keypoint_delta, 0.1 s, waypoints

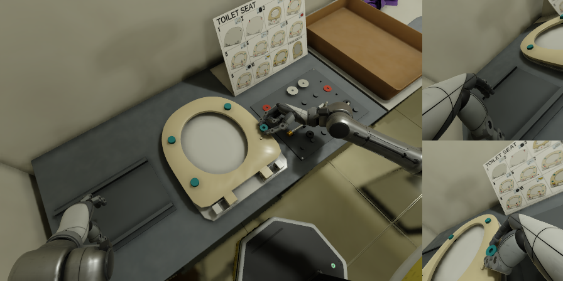R 161 660 390, -81 43 -40, -40 8 91, 13, tips 15 28 134, 17 67 135, 7 48 68, -11 46 61. L -324 609 69, 0 100 0, 40 0 -92, 83, tips 10 -1 134, 25 -101 135, 7 -101 136, -11 -43 71. Base. Camera 711, -4 89 46, 100 4 0

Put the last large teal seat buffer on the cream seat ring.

R495491501504512507513510483t500504499i501495499m500499503r500499503 L500500500501501496498501504t500500500i501499500m500500500r500500500 B500500500
